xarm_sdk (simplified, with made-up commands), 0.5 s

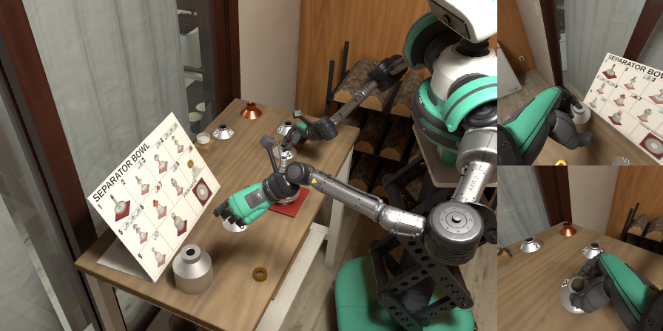R 453 -269 838, 60 -1 -80, -2 -100 0, 23, tips 15 21 124, 15 72 125, 6 45 63, -10 43 56, -22 42 51. L 601 265 1035, 42 -47 -77, -75 -67 0, 34, tips 15 -13 124, 15 -80 125, 6 -43 74, -10 -40 66, -22 -39 59. Base. Camera 493 1097 1846, 5 -78 -63, -100 -6 -2
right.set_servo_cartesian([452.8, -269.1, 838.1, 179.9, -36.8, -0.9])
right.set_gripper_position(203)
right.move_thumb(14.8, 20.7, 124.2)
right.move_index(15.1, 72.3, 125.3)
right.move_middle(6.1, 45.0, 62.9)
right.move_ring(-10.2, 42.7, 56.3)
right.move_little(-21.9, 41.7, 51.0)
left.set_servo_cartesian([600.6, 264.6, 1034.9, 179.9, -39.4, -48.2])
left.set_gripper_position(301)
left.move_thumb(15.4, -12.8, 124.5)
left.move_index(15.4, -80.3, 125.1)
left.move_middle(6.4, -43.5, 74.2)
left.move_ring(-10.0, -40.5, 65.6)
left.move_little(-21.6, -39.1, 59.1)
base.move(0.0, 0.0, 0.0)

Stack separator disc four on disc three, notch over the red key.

right.set_servo_cartesian([452.1, -269.4, 832.2, 179.8, -36.8, -1.2])
right.set_gripper_position(69)
right.move_thumb(15.8, 29.1, 122.7)
right.move_index(15.8, 64.5, 123.9)
right.move_middle(6.1, 44.9, 63.2)
right.move_ring(-10.4, 42.5, 56.5)
right.move_little(-21.2, 41.7, 51.7)
left.set_servo_cartesian([600.3, 264.4, 1035.2, 179.9, -39.4, -48.3])
left.set_gripper_position(303)
left.move_thumb(15.6, -12.3, 124.5)
left.move_index(15.4, -80.7, 125.1)
left.move_middle(6.4, -43.5, 74.3)
left.move_ring(-10.0, -40.4, 65.2)
left.move_little(-21.1, -38.4, 58.4)
base.move(0.0, 0.1, 0.0)
